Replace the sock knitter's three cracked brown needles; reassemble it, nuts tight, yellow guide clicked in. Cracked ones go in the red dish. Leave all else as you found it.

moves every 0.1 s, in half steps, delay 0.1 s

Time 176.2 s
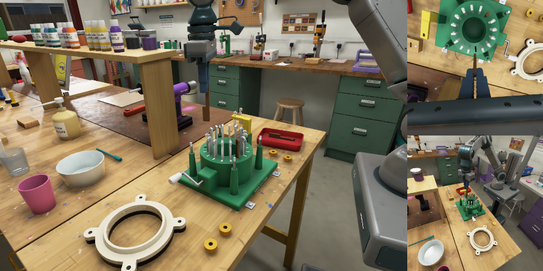C526 R499541410500600501473501404004e586481415

R571474567500508500500
R582522578500508500500
R587554580500510500500e578480509
R586564578500510500500
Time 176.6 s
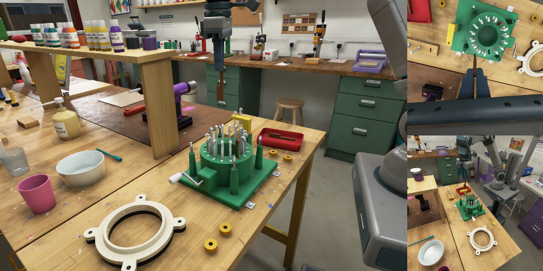C526 R509532419500600501469501405004e599475414

R585568579499510498500
R584568577499510498500
R584568577500510500500e553498512
R585568579500508500500e550502515
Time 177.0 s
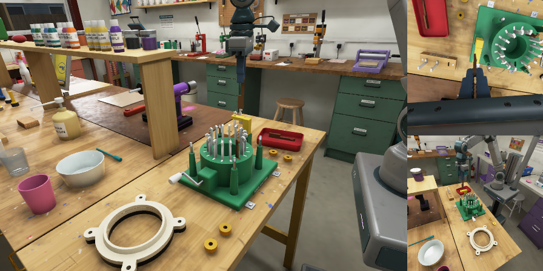C526 R528547437500600500462500408004e612473415

R584568577500508500500e544506520
R580572572500508500500e538510523
R566584561502508499500e529518531
R551592546502506499500e515524539
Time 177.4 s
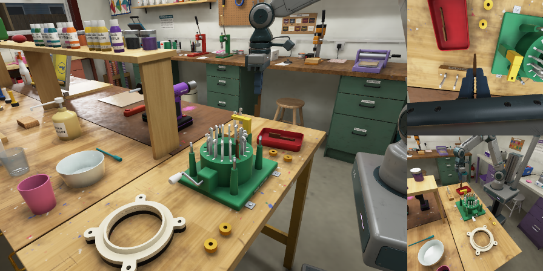C526 R543559451500600500457500410004e621474419

R527582527
R512560512
R503532501
hold
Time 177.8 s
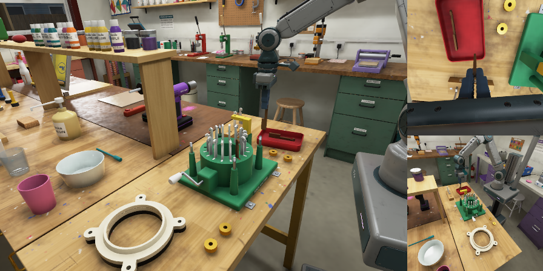C526 R552577459500600500454501411004e623478426

hold
hold
hold
R502512499500500500509
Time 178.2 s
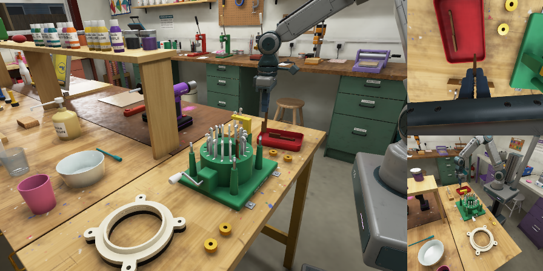C526 R552579459500600501454501411004e623479426

R504526500
R504540500
R504544498
R503540497
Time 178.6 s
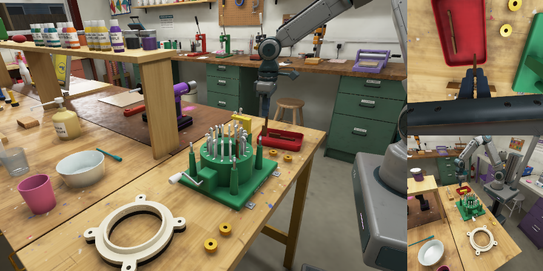C526 R553584459500600501454501411005e622480428

R505528498
R521516489
R541510480e526488484
R555512471
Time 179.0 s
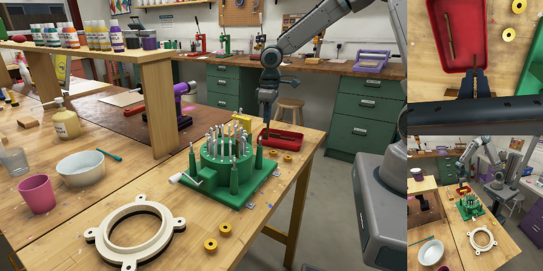C526 R556589458500600501454501411005e621481430

R558522473
R552532473
R548540475
R541550478
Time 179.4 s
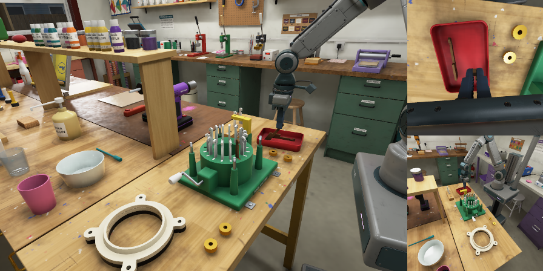C526 R567594452500600501454501411005e627478425

R534554483
R525554487
R516550491e494520527
R508538494e493518525
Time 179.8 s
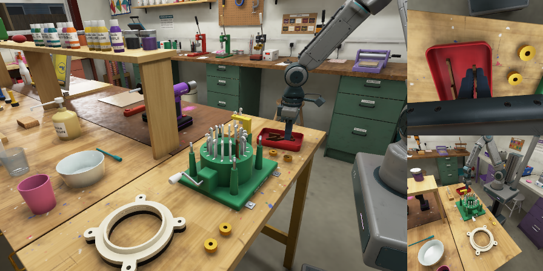C526 R573603449500600501454501411005e627479427

R504524498e494512516
R502510499e496504506
Re499502503
hold
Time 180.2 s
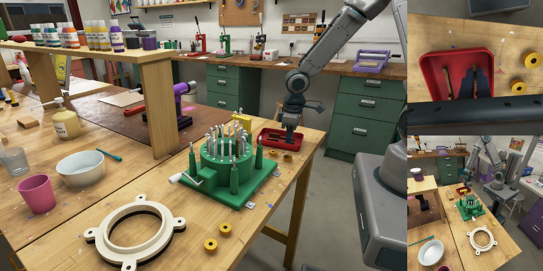C526 R574608448500600501454501411005e626481430

hold
R500500500500500500510
R500500500500500500508
hold
hold
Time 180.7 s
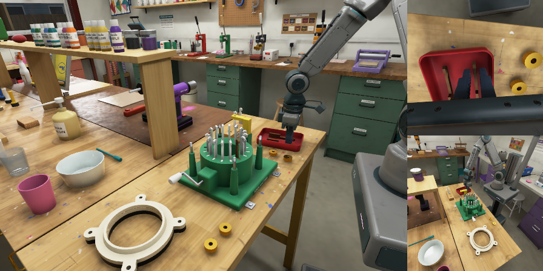C526 R574609448500600501454501411013e626481430

R500490500
R500474500
R497452503
R488430507500502500500
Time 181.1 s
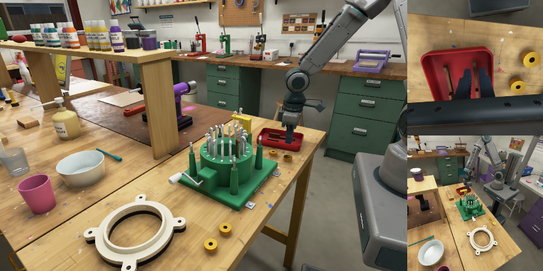C526 R574606448500600501454501411013e627480429

R468422523500504500503
R439430540500508500500
R417440556498510501500
R407446562498510501500e465526539
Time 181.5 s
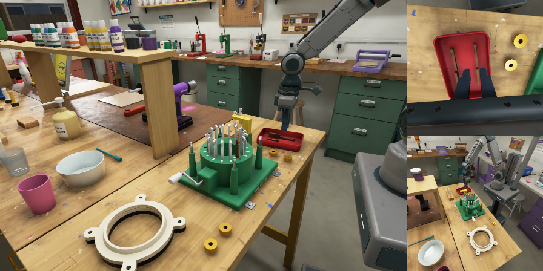C526 R570594451500600501452501412016e628476423

R407446562500510500500e460532544
R408446560500510500500e452534541
R406446561500512500503e444534537
R406448561500512500500e439538535
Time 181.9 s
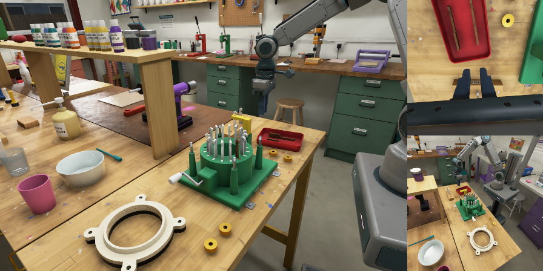C526 R551582463500600500446500416016e620482431

R416468557502510499500e436542534
R428502549502508499500e441548535
R450530535501506502500
R473544518501504502500
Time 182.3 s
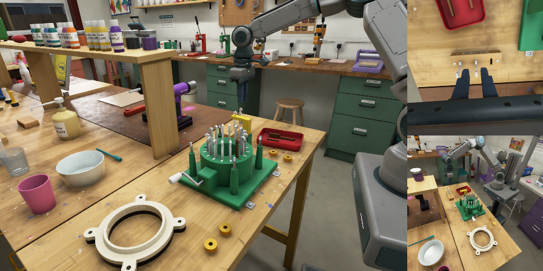C526 R532574476501600500440500420019e607491439

R492536506
hold
R500504500
R503500501
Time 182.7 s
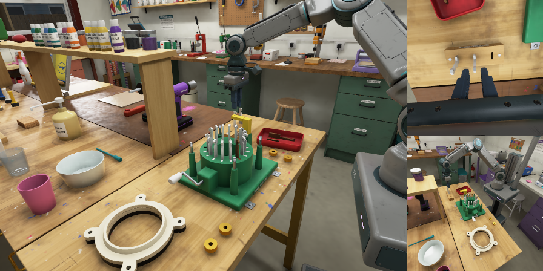C526 R528581478500600500438500421019e604495442

hold
hold
hold
R500516500
R500532500
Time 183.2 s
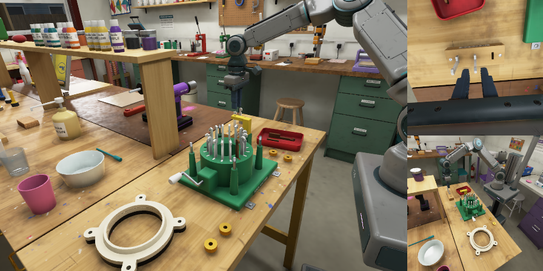C526 R529581478500600500438500421019e604495442

R500542500
R500536500
R502522499
hold
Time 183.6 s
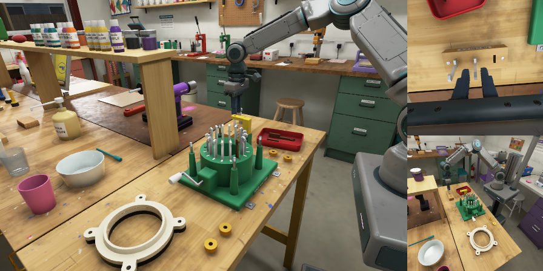C526 R529587479500600500438500421019e603498443

R500500500
R500500500500500500481
hold
R500500500
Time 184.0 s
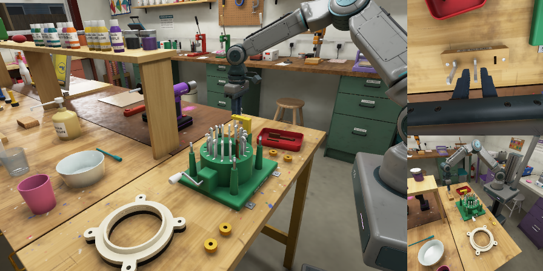C526 R529589479500600500438500421004e603498443

hold
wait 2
R500480500
R500456500
R499426498500498500500e512478484
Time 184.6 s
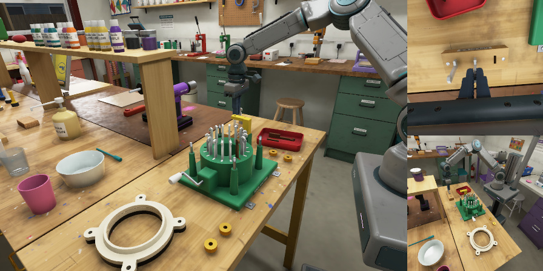C526 R529588479500600500438500421004e603497443

R499408494500492500500e515472478
R499390478500474500500e518464470
R497384458500452500500e518460466
R496400430500420500500e523462468
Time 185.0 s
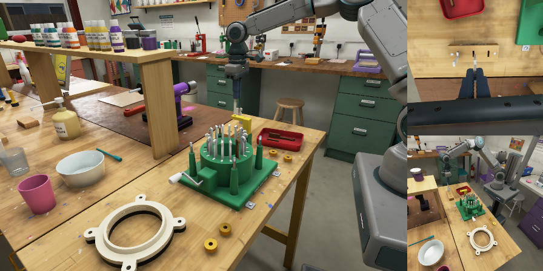C526 R529570477500600500444500417004e605492439

R494422411499394498500e526468474
R493442400499380498500e525476478
R491450399500376500500e521484484
R487456401500376500500e513494494
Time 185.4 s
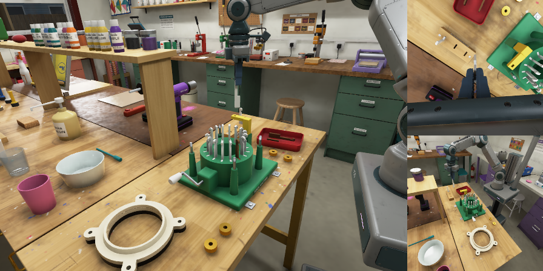C526 R527552458500600501518501402004e610485433

R480456404499374498500e502502504
R471456410499374498500e487510510
R464456413497374499500e473516514
R459456417498376501500e461524515
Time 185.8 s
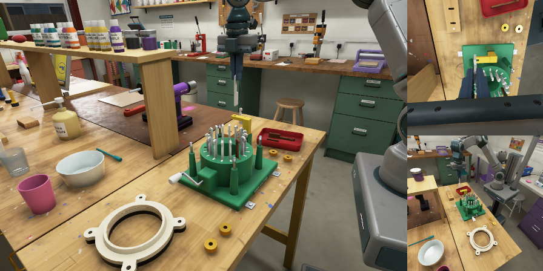C526 R524544441501600501582500442004e611484432

R453456422500376500500e445528515
R445456428500376500500e430532511
R436456430500374500500e418534501
R434466433500374500500e410538494
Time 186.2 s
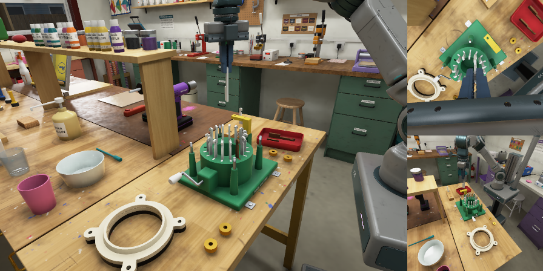C526 R514535425501600501597499525004e601490435

R434482435500380500500e419524479
R445524445500398500500e436522484
R458566459500422500500
R476598480498452501500
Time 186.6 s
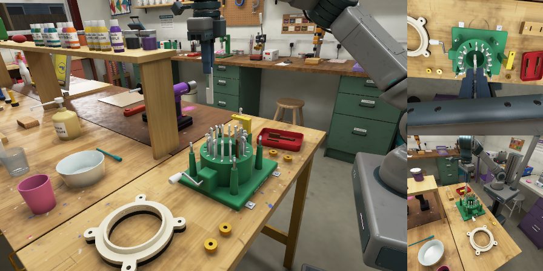C526 R501534411501600501541499591004e584495432

R488606492498478501500
R498598496
R501584497e498532525
R500568500
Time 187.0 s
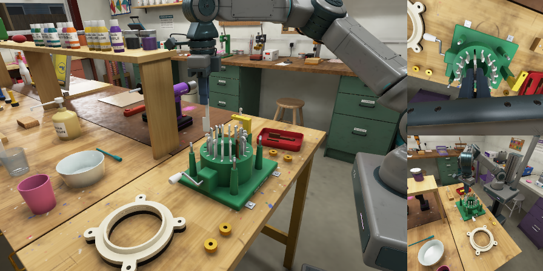C526 R498552409501600501527499596004e581503437

R501552502
R500528500
hold
R500500500
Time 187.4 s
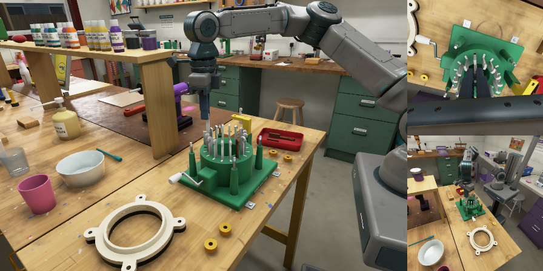C526 R498563409500600501527499596004e580507440

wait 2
R500504500
R500508500
R500510500
R500510500
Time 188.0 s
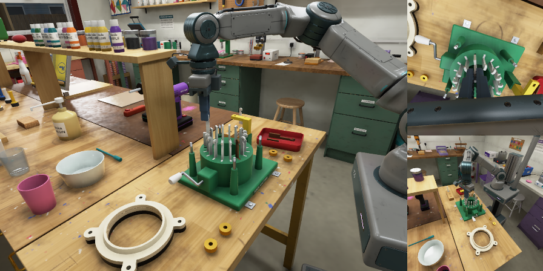C526 R498564409500600501527499596004e580508440

R500512500
R500512500
hold
hold
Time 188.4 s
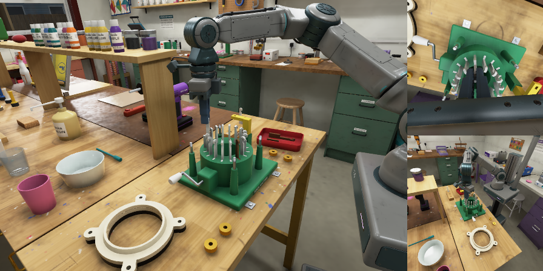C526 R498566409501600501527499596004e580508441

hold
R500510500
R500522500
R500536500
R500538500
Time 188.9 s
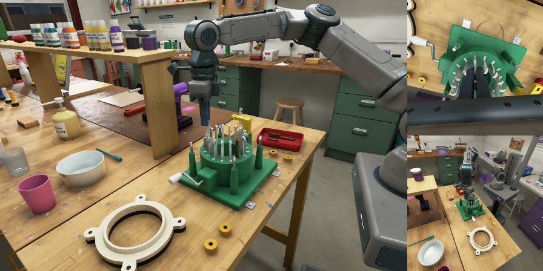C526 R498569409500600501527499596004e580509441

R500538500e496520511
R500530500
R500518500
hold
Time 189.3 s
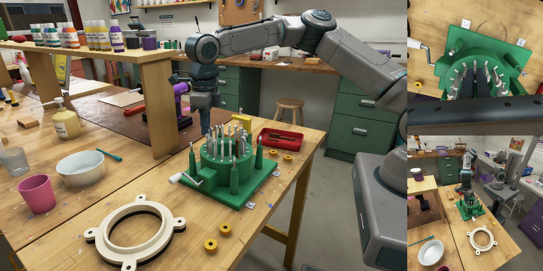C526 R498576409501600501527499596004e579513443

hold
R500500500500498500510
R500500500500498500507
hold
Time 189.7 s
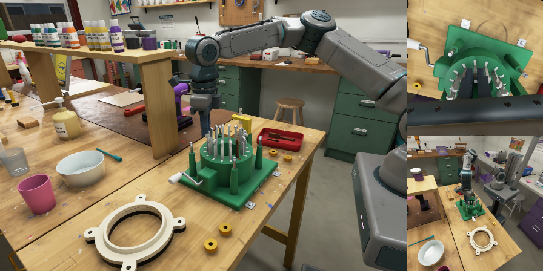C526 R498577409500600501527499596014e579513443

hold
R500490500
R500472500
R508454494500508500500
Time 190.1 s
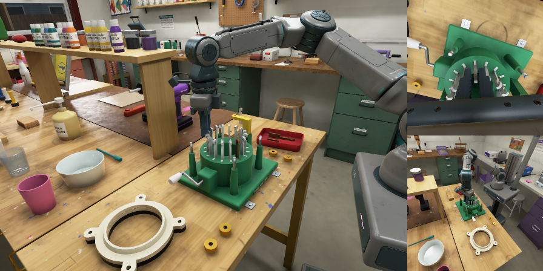C526 R498576409501600501526499596011e579513443

R521442484500522500500
R546448465500546500500e537450486
R572466445500574500500e554436483
R587488434500588500500e561428475
